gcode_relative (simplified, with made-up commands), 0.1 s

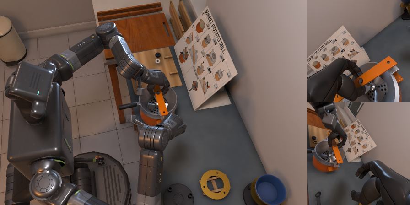R 455 -102 262, 7 5 -100, 73 68 8, 41, tips 15 19 124, 24 75 125, 7 75 125, -10 40 66, -22 39 59. L 465 127 179, 4 1 -100, -100 -5 -4, 25, tips 15 -26 124, 23 -66 125, 6 -66 125, -10 -42 56, -22 -42 51. Base. Camera 306 -509 1182, 11 50 -86, 98 -20 1

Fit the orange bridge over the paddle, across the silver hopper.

T1 G91 G1 X0.0 Y0.0 Z0.0 A0.0 B0.0 C0.0 S40.3
T2 G91 G1 X-0.4 Y0.7 Z-4.8 A0.0 B0.0 C0.0 S10.3
